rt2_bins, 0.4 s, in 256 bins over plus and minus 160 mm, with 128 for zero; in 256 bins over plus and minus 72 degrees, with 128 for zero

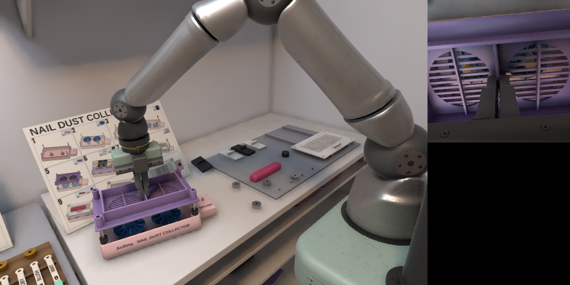R 477 339 112, 0 0 -100, -28 -96 0, 2. Base. Camera -107 587 492, 71 -59 -39, -66 -75 -5

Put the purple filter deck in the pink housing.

0 128 128 120 128 128 128 255 128 128 128
